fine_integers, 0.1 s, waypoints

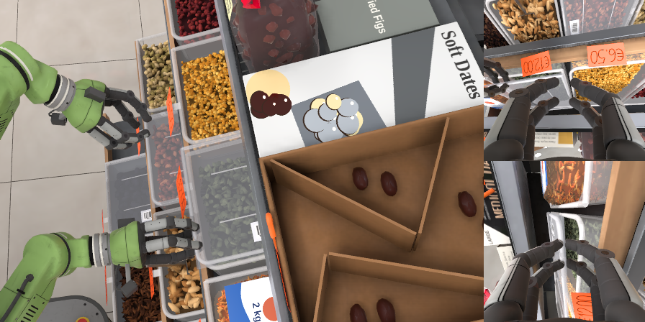R 494 31 1129, 100 0 -2, -2 -2 -100, 0, tips 18 -9 145, 18 7 144, -18 8 145, -18 -7 144. L 414 244 1189, 74 -10 -66, 18 98 6, 16, tips 18 17 147, 18 -16 146, -18 -16 147, -18 16 147. Camera 449 -333 2070, 15 47 -87, 98 -17 8
49378,3062,112922,-12377,12122,-12201,0,1838,-871,14488,1842,711,14381,-1842,826,14522,-1842,-747,14404,41373,24406,118912,2312,22804,-277,1643,1821,1654,14678,1842,-1589,14638,-1842,-1616,14683,-1842,1614,14677

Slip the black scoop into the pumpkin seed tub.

49199,3138,111535,-12944,12795,-11669,0,1840,-298,14267,1842,-689,13581,-1842,26,14222,-1842,253,14004,41334,24374,118821,2301,22808,-311,1623,1822,1577,14613,1842,-1663,14666,-1842,-1652,14695,-1842,1650,14689
